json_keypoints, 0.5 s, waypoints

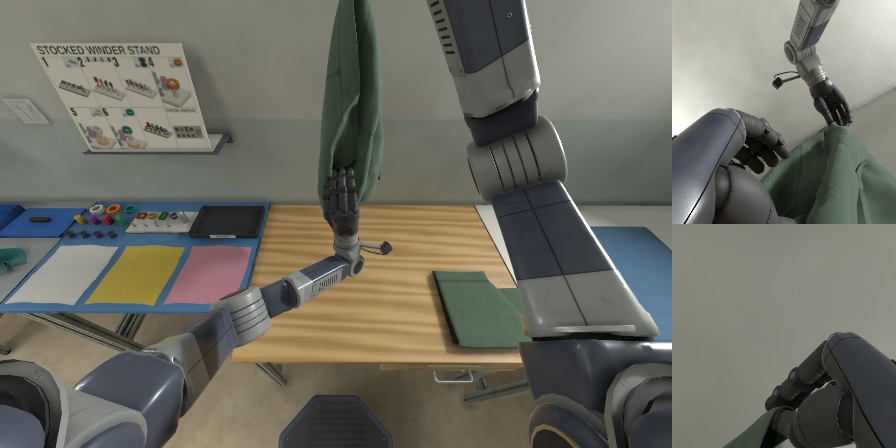R 651 -27 972, 74 6 -67, 67 5 74, 0, tips 14 39 125, 22 49 125, 6 49 126, -12 47 122, -28 49 110. L 552 -29 622, 77 3 64, 64 -12 -76, 55, tips 15 -12 124, 21 -82 125, 4 -82 125, -12 -82 122, -28 -84 109. Base. Head 0 49. Camera 114 0 966, 66 0 -75, 0 -100 0
{"right": {"points": [562.2, -33.4, 1051.9, 644.6, -27.2, 964.3, 657.9, -26.1, 979.2], "thumb": [14.4, 39.3, 124.6], "index": [21.6, 48.6, 125.1], "middle": [5.8, 48.5, 126.3], "ring": [-12.3, 46.9, 121.7], "little": [-27.6, 49.3, 109.5]}, "left": {"points": [459.6, -32.2, 545.0, 575.5, -33.2, 593.7, 527.6, -24.1, 650.4], "thumb": [15.0, -12.0, 124.4], "index": [20.9, -81.8, 125.2], "middle": [4.1, -81.7, 125.0], "ring": [-12.4, -82.2, 121.7], "little": [-27.7, -84.3, 109.3]}, "base": [0.0, 0.0, 0.000], "head": [0.002, 0.852]}

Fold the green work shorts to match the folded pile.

{"right": {"points": [561.7, -33.5, 1052.7, 643.9, -27.3, 964.8, 657.6, -26.2, 980.1], "thumb": [19.4, 75.6, 105.2], "index": [18.5, 29.2, 115.6], "middle": [4.7, 37.5, 119.5], "ring": [-12.3, 47.4, 121.7]}, "left": {"points": [479.8, -31.0, 561.9, 595.8, -32.0, 610.5, 547.7, -22.9, 667.4], "thumb": [15.0, -11.8, 124.4], "index": [20.8, -82.1, 125.2], "middle": [4.1, -81.8, 124.9], "ring": [-12.4, -82.4, 121.8], "little": [-26.9, -84.1, 109.3]}, "head": [0.001, 0.852]}
